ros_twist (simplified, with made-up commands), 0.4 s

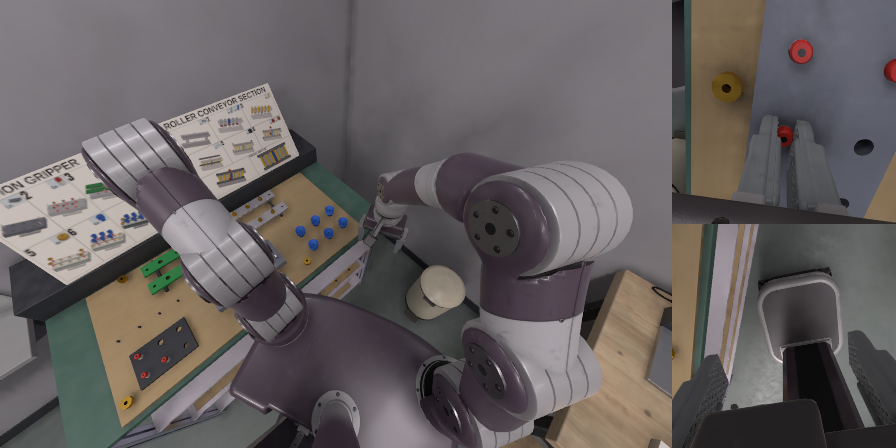R 348 36 1062, 0 0 -100, 0 -100 0, 94. L 136 384 940, 0 -1 -100, 43 90 -1, 12. Base. Camera 6 29 1628, 51 21 -83, 38 -92 0

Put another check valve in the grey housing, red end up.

right_twist: {linear: {x: 0.000, y: 0.000, z: 0.000}, angular: {x: 0.00, y: 0.00, z: 0.00}}
right_gripper: {position: 0.094}
left_twist: {linear: {x: 0.000, y: -0.001, z: 0.000}, angular: {x: 0.00, y: 0.00, z: 0.00}}
left_gripper: {position: 0.024}
cmd_vel: {linear: {x: 0.000, y: 0.000}, angular: {z: 0.000}}
